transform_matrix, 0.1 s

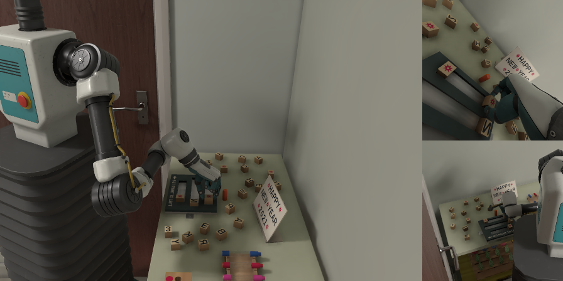R 213 -419 861, -15 -9 -98, 45 -89 1, 12, tips 15 29 124, 15 66 125, 6 45 62, -10 43 56, -22 42 51. Base. Camera -671 -852 1583, 80 39 -46, 45 -89 2
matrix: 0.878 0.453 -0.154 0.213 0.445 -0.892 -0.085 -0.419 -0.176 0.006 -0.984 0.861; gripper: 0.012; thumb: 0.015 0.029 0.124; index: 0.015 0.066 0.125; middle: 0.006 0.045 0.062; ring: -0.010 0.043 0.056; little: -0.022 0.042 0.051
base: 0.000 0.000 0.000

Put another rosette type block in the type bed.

matrix: 0.878 0.453 -0.154 0.213 0.445 -0.892 -0.085 -0.419 -0.176 0.006 -0.984 0.857; gripper: 0.000; thumb: 0.016 0.042 0.120; index: 0.017 0.052 0.121; middle: 0.006 0.044 0.063; little: -0.021 0.042 0.051
